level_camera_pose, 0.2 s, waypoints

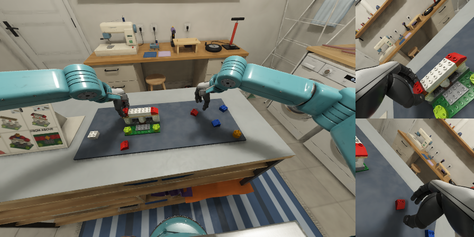R 110 356 423, 0 100 0, -29 0 96, 41, tips 15 18 124, 23 75 125, 6 75 125. L -232 352 373, 0 100 0, 10 0 -100, 26, tips 16 -26 124, 24 -67 125, 7 -66 125. Base. Head -7 47. Camera 1316, 0 73 68, 100 0 0
R528589356500600500471500596041t500500500i500500500m500500500 L442588343500600500510500400026t500500500i500500500m500500500 B500500500 E500500

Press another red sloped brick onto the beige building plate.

Rm500499500 L443589344500600500510500400011t502475491i497511496m499514495 E501500
